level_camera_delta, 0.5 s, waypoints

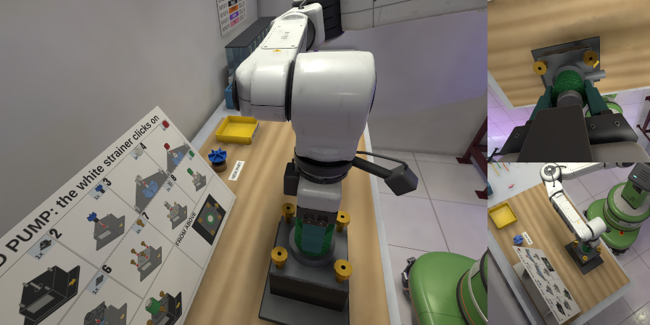R 79 332 236, 0 100 0, 29 0 96, 59. Base. Camera 494, -6 63 77, 100 10 0

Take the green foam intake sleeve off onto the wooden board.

R500422503500500500497
